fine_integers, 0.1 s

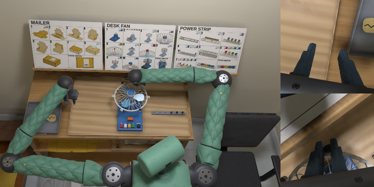R 702 93 217, 44 -20 -87, -41 -91 0, 12. L 543 531 199, 0 0 -100, 10 100 0, 40. Camera -361 220 1762, 53 -7 -85, -2 -100 7
70173,9254,21694,28780,-6111,7440,1225,54285,53136,19855,1567,31363,49,3958

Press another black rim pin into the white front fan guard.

70167,9276,21141,28779,-6108,7446,26,54291,53124,19859,1565,31361,48,3958
